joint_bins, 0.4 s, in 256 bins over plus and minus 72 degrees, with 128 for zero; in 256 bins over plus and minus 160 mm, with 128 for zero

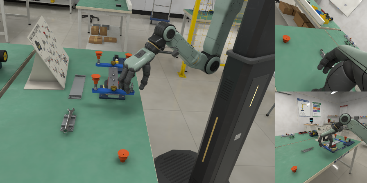R joints -86 -1 127 1 -87 -3, 91 460 954, 1 4 -100, 3 100 4, 54, tips 19 20 149, 30 93 150, 9 93 150, -14 48 80. Torso joints 703. Base. Camera -626 1004 1432, 69 -54 -48, -56 -82 11

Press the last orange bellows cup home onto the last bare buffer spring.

116 142 106 134 135 121 121 128 128 128 128 128 128 128 128 128 128 128 128 128 128 128 128
